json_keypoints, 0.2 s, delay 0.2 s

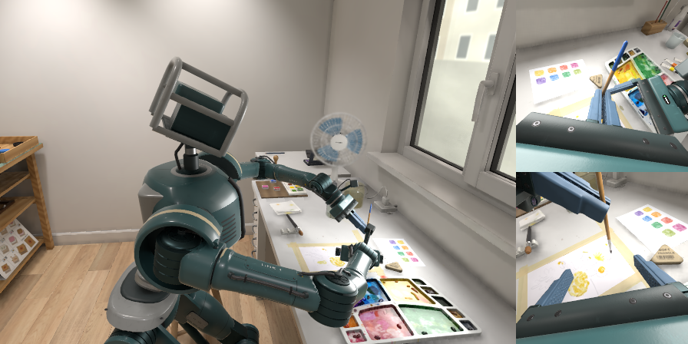R 527 163 41, 18 83 -53, 98 -22 0, 110. L 553 204 117, 70 -41 -59, -51 -86 0, 4. Base. Camera 222 -799 675, -3 94 -34, 100 4 2
{"right": {"points": [504.9, 63.5, 105.0, 463.7, 177.1, 41.6, 590.5, 148.4, 41.0]}, "left": {"points": [469.0, 253.5, 187.8, 546.4, 193.5, 117.4, 558.6, 213.9, 117.5]}, "base": [0.0, 0.0, 0.000]}

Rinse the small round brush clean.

{"right": {"points": [505.0, 63.4, 105.0, 463.8, 177.1, 41.6, 590.6, 148.3, 41.0]}, "left": {"points": [468.2, 251.4, 189.8, 546.5, 192.9, 119.5, 556.8, 210.1, 119.5]}, "base": [-0.1, 0.0, 0.000]}
